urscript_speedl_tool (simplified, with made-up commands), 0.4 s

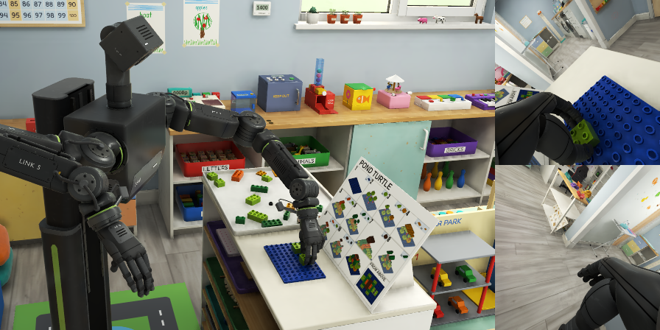R -197 638 888, -1 100 0, 81 1 -59, 81, tips 13 -10 103, 18 89 104, 3 90 105, -11 90 102, -24 88 86. L 219 885 1367, -1 100 0, -27 0 96, 26, tips 13 -19 104, 20 -58 105, 6 -58 104, -9 -36 47, -18 -35 43. Base. Camera 910, 2 40 92, 100 -5 0

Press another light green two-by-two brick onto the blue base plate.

right: speedl(in_tool([0.000, 0.000, 0.000, 0.00, 0.00, 0.00]), a=5)
right: rq_move(0)
right: set_thumb([0.000, 0.000, 0.000])
right: set_index([0.000, 0.000, 0.000])
right: set_middle([0.000, 0.000, 0.000])
right: set_ring([0.000, 0.000, 0.000])
right: set_little([0.000, 0.000, 0.000])
left: speedl(in_tool([0.000, 0.000, -0.001, 0.00, 0.00, 0.00]), a=5)
left: rq_move(159)
left: set_thumb([-0.007, 0.073, 0.024])
left: set_index([0.005, -0.038, 0.008])
left: set_middle([0.003, -0.036, 0.012])
left: set_ring([0.000, 0.000, 0.000])
left: set_little([0.000, 0.000, 0.000])
set_base([0.000, 0.000, 0.000])
